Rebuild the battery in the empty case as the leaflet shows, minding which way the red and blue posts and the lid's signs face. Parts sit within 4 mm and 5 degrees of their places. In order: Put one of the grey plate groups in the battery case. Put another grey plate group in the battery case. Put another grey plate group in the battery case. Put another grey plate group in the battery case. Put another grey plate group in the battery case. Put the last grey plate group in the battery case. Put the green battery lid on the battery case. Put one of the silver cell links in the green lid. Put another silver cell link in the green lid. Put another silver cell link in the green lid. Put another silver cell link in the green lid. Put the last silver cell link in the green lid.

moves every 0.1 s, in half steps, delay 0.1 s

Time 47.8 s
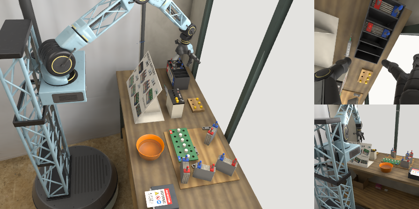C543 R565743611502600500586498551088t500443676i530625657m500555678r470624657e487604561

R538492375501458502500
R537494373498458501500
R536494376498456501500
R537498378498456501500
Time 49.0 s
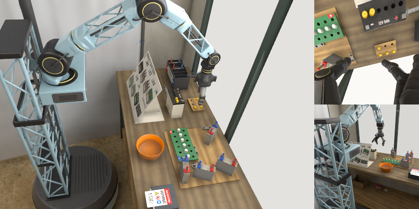C543 R588742532501600500507499600088t500443676i530625657m500555678r470624657e503598505

R536500376500456500500
R536500376500456500500
R536502376498458501500
R538502377500458500500
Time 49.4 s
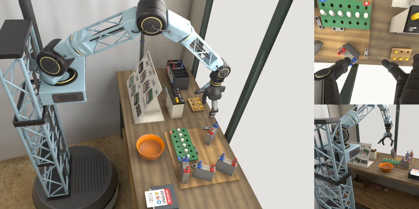C543 R595742505500600501475499597088t500443676i530625657m500555678r470624657e505603485

R538502375500458500500
R537500373499456498500
R537500378499456498500
R537500378499458498500
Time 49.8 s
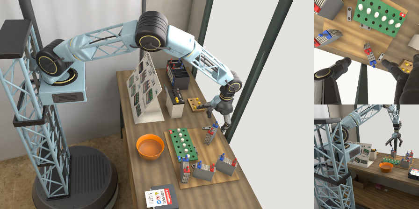C543 R603743479500600501445500584088t500443676i530625657m500555678r470624657e506611468

R536502376500458500500
R537502378500458500500
R536502382499458498500e503566440
R530506397497464499500
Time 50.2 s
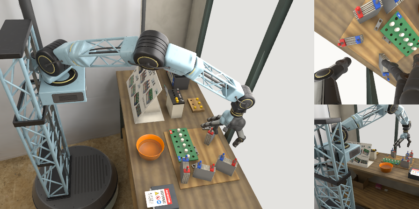C543 R611743453499600501422499562088t500443676i530625657m500555678r470624657e506623454

R522512416497472499500
R516516448499482498500
R509518476499490498500
R503514490
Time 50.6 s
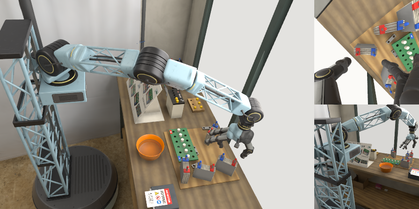C543 R615745437500600501412499547088t500443676i530624657m500555678r470624657e507635447

hold
hold
hold
hold
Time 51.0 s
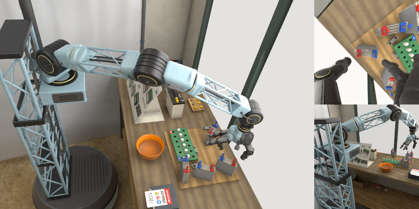C543 R615747437500600500411500546088t500443676i530625657m500555678r470624657e508636446

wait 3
R500506500
R498514501t500501500m500498500
R496524499t500500499m500499500
R496530499t500506500i500498502m500490500r500498502
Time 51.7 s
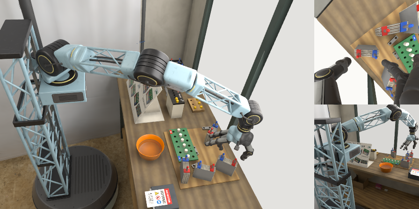C543 R615748437500600500411500546088t500443676i530624657m500554678r470624657e508637446

R497532499t500501500i500501500m500499500r500501500
R500530500500498500500t500502500m500497500
R500524500t500501500m500502500
R500516500
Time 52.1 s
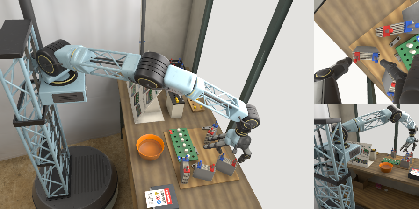C543 R615754437500600500411500546081t500446676i530625657m500550678r470624657e509640446

R500508500
hold
Rt500502500m500498500
Rt500505500m500495500
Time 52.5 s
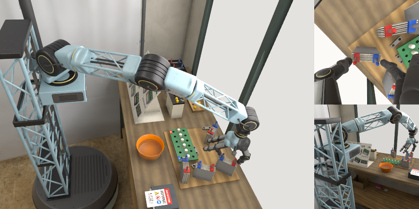C543 R615757437500600500411500546081t500447676i530623658m500551678r470624658e509642446

Rt500508500m500491500
Rt500511500m500489500
Rt500502500i500501499m500497500
Rt500510498i500499501m500484497r500498502
Rt500520496i500495504m500470492r500494505
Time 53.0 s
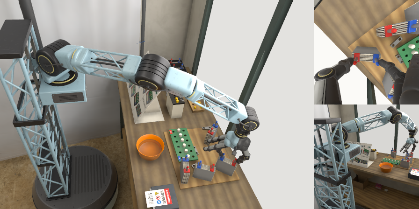C543 R615757437500600500411500546070t500451676i530623659m500545678r470624658e509642446

Rt500525495i500492507m500464490r500491507
Ri500491507r500491507
Rt500527494i500492506m500462489r500492506
Ri500492506r500492505
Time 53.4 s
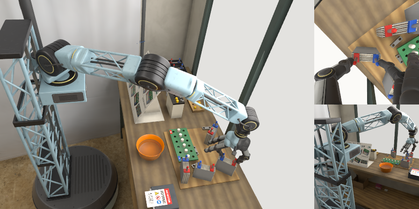C543 R615757437500600500411500546067t500452676i530614666m500543678r470614665e509642446

Ri500493505r500492505
R498498501i500495503r500492505
R498496501i500499501r500492505
R498490501
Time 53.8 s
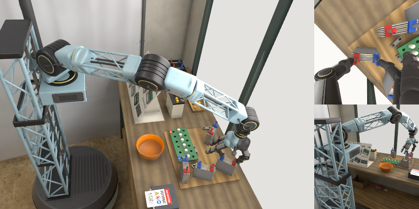C543 R615757437500600500411500546067t500452676i530606671m500543678r470605672e509642446

R499480503500502500500i500498501
R496458512500506500500i500499501
R493436523500510500500
R489418542500516500500i500499501
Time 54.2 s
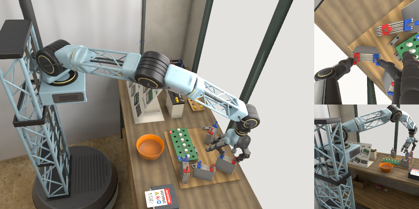C543 R614752438500600500412500548067t500452676i530606671m500543678r470600675e508639446

R483402556500520500500i500500499
R479392568500526500500
R476392578500530500500
R475404587500532500500
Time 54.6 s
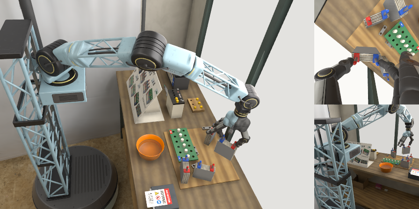C543 R611733450501600500422500562067t500453676i530602674m500543678r470600675e504622451

R473418594501534502500
R470434603501538502500
R466448611501542502500
R464466618501546502500e484448558
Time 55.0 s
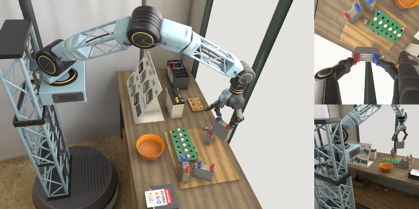C543 R605718471501600500441501581067t500453676i530601675m500543678r470600675e499604461

R463478620501546502500
R463486622500546500500
R464488624500548500500
R462490625500548500500
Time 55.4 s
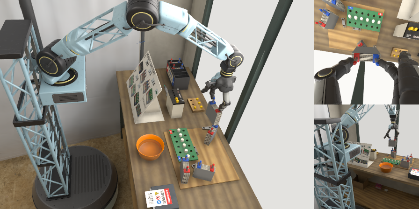C543 R597715496501600500472501596067t500453676i530601675m500543678r470600675e496594475

R462492623503548501500
R463492622503548501500
R462490623500546500500
R462490625500546500500
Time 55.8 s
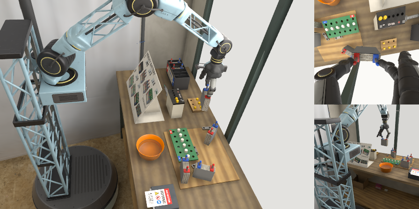C543 R590714522500600500507500600067t500453676i530601675m500543678r470600675e494587491

R462490623500548500500
R462490623500548500500
R462492623500548500500
R462490625502546499500
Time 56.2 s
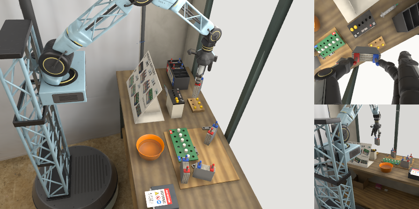C543 R582714549501600500541500591067t500453676i530601675m500543678r470600675e491584508

R463492622502546499500
R465496620500546500500
R463502622501548502500
R463508622502546499500
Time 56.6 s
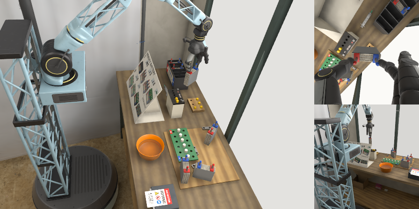C543 R574714575501600500570500572067t500453676i530601675m500543678r470600675e487584525

R465512622502546499500
R468518618502546499500
R476524616500544500500
R484526603500538500500
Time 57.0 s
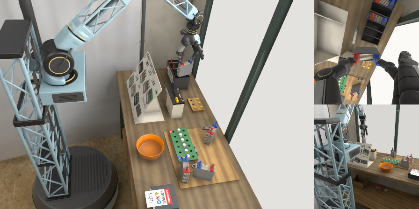C543 R568718601501600500590499544067t500453676i530601675m500543678r470600675e485589543

R490528588502532499500
R494526563502524499500
R499522540501516497500
R500514519
